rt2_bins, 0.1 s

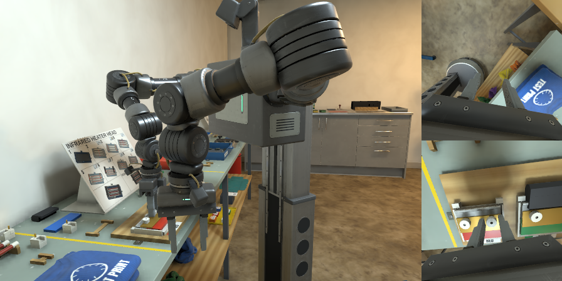R 409 -42 56, 0 0 -100, -55 -83 0, 29. L 443 357 146, 0 0 -100, 94 -34 0, 48. Base. Camera 641 867 461, -44 -88 -18, -89 45 -2

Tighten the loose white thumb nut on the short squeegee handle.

0 128 128 128 128 128 168 188 128 128 128 128 128 128 143 128 128 128
